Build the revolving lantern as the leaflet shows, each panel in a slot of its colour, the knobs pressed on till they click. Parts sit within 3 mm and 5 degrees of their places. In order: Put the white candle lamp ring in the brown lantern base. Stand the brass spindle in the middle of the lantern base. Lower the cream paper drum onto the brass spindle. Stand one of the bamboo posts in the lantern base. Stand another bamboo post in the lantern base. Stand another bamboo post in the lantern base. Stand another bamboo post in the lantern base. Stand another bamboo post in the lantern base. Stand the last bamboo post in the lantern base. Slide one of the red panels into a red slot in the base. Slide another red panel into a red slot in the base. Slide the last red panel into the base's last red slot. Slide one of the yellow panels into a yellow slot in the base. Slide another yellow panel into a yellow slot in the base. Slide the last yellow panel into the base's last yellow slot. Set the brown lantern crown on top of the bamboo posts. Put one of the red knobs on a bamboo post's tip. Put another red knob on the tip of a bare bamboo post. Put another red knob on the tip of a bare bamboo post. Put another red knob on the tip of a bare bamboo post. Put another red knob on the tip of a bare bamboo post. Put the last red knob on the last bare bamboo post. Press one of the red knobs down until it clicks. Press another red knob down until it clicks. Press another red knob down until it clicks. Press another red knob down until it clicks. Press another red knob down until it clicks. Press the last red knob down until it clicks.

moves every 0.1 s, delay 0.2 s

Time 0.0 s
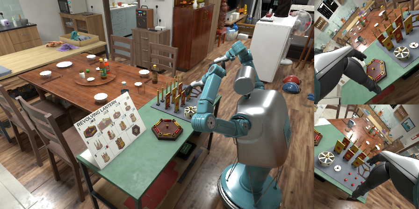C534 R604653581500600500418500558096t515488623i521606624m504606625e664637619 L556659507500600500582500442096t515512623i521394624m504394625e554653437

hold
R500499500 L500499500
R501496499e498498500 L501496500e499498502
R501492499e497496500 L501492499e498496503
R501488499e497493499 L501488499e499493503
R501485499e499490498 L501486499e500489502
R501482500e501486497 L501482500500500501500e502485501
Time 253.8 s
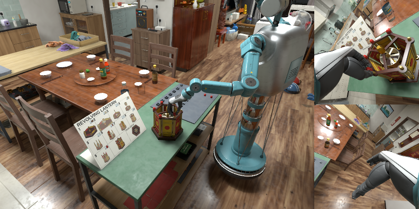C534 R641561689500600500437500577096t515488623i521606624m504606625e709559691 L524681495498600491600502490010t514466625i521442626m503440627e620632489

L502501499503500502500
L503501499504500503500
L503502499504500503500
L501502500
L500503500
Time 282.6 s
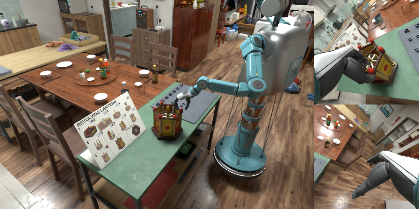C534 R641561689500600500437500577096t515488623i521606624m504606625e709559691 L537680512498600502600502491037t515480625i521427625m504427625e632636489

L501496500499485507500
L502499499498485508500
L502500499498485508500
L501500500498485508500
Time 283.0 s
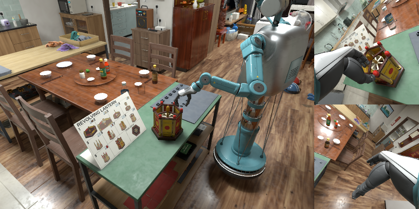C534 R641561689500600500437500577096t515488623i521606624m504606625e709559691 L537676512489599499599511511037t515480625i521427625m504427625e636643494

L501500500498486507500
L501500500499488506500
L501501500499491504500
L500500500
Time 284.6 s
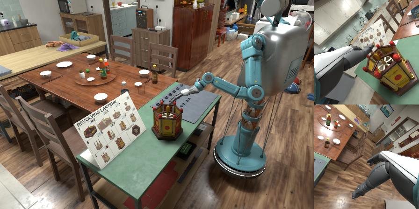C534 R641561689500600500437500577096t515488623i521606624m504606625e709559691 L537676511476597491590526536029t560398575i526360600m504349605e639653503

Lt499514510i491536524m500548521
Lt489528514i490569527m501590502
Lt475538509i494575516m502589467
Lt463542496i500556501m502554453
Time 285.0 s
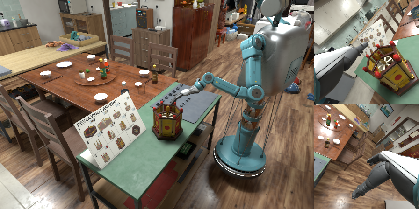C534 R641561689500600500437500577096t515488623i521606624m504606625e709559691 L537676511476597491590526536000t556412587i516410627m504424620e639653503

Lt470541494i502527497
Lt472543491i501512498
Lt475541490i500507498
L500501500t474542490i499507498m500501498
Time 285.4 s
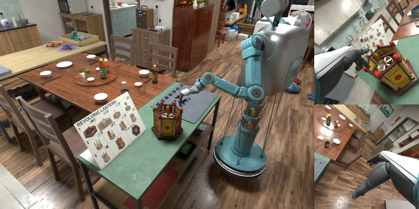C534 R641561689500600500437500577096t515488623i521606624m504606625e709559691 L537676511476597491590526536000t551413591i515438628m506456579e639653503

L500506500t476541491m500500496
L499511501t476541490i498506498
L499512501t475543489
L500512500t477542490i497506498m500500499
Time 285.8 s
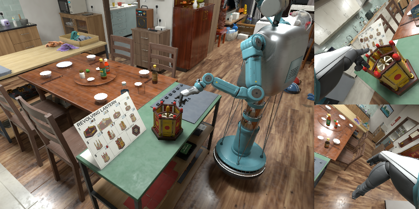C534 R641561689500600500437500577096t515488623i521606624m504606625e709559691 L537679511476597491590526536000t551413590i515438628m506457575e639653503

L501513499t478542490i496506498
L501514499t477543489i496505498
L501513499t479542490i495505498
L502511499t480542490
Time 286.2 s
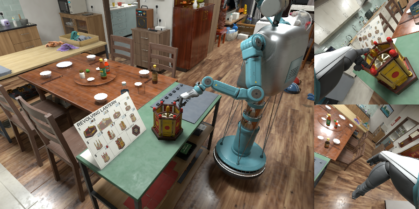C534 R641561689500600500437500577096t515488623i521606624m504606625e709559691 L537684511476597491590526536000t551413590i515437628m506457574e641655505

L502507499t480542490
Lt478544488
Lt478544488
Lt480542489
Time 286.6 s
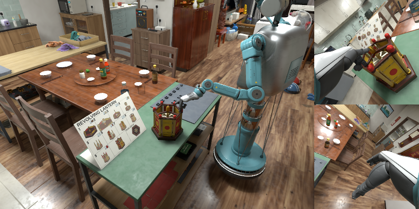C534 R641561689500600500437500577096t515488623i521606624m504606625e709559691 L538687511476597491590526536000t551413590i515437628m506457574e642655506

Lt480542490
Lt480542489
Lt478544489
Lt480542490
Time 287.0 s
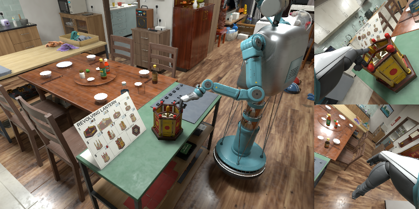C534 R641561689500600500437500577096t515488623i521606624m504606625e709559691 L538687511476597491590526536000t551413590i515437628m506457574e642655506

L499500500t480542490
L495498498t478543489
L491496497t480542490
L489493496t480542490
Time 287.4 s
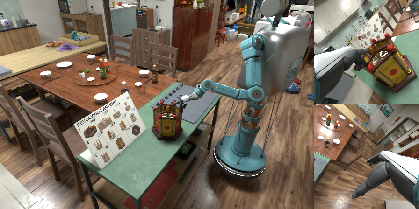C534 R641561689500600500437500577096t515488623i521606624m504606625e709559691 L537687510476597491590526536000t551413590i515437628m506457574e641655506

L490490497t480542490
L495484498t478544488e492493492
L501480501t478544488
L508484504t480542489
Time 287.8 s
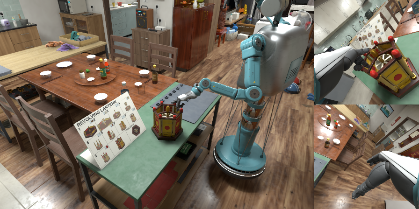C534 R641561689500600500437500577096t515488623i521606624m504606625e709559691 L533683509476597491590526536000t551413590i515437628m506457574e637653504

L512493507t480542490
L509498505t480542489
Lt478544489
Lt480542490
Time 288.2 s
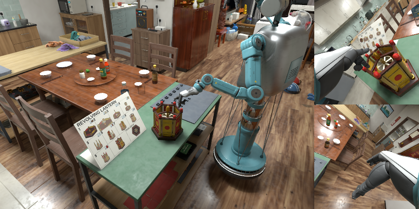C534 R641561689500600500437500577096t515488623i521606624m504606625e709559691 L537678511476597491590526536000t551413590i515437628m506457574e639653503

Lt480542490
Lt478543489
Lt480542490
Lt480542490
Lt480542490
Lt478544488
Lt478544488
Lt480542489
Lt480542490
Lt480542489
L501500501500500499500t478543489
L505502503501500497500t480542490
L509504506502500494500t480542490
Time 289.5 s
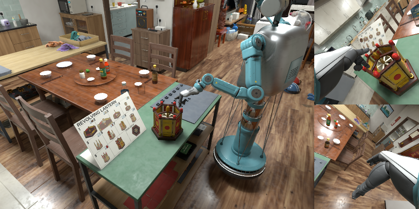C534 R641561689500600500437500577096t515488623i521606624m504606625e709559691 L537678512477597491590525536000t551413590i515437628m506457574e639653503

L508506505502500494500t478543489
L505508503t480542490
L502512500t480542490
L502514499t480541490
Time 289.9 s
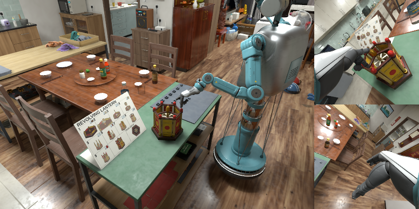C534 R641561689500600500437500577096t515488623i521606624m504606625e709559691 L540681513483598493591518536000t551413590i515437628m506457574e639653503

L502514499t478544488i496507498
L503516498t478544488i497509498
L502516498t480542489i497511497
Lt480542490i497515496
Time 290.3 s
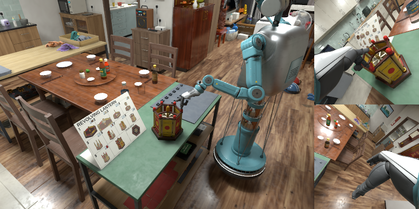C534 R642561689500600500437500577096t515488623i521606624m504606625e709559691 L540683513480598492591521536000t551413590i514435628m506457574e641654504

Lt480542489i498517496
Lt479544488i498519495
Lt480542489i498520494
Lt480542490i499520494
